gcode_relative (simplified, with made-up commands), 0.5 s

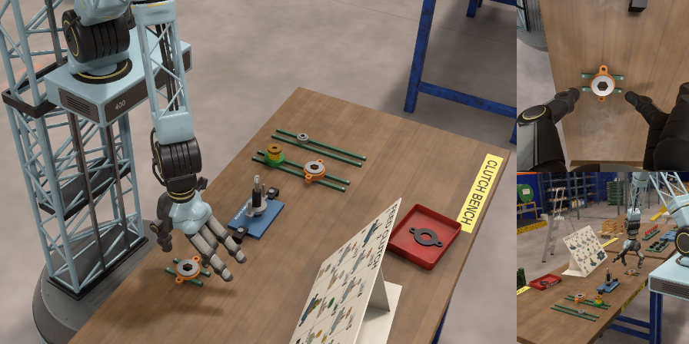R 541 -249 73, 1 0 -100, 99 13 1, 81, tips 0 -54 176, 30 125 157, 0 50 178, -30 124 157. Base. Camera 1299 -1072 1256, -43 63 -65, 82 58 1

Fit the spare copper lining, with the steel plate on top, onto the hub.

G91 G1 X0.2 Y0.3 Z-40.3 A0.0 B0.0 C0.0 S66.8
M100 (thumb) 0.0 6.6 0.0
M100 (middle) 0.0 -8.3 0.0
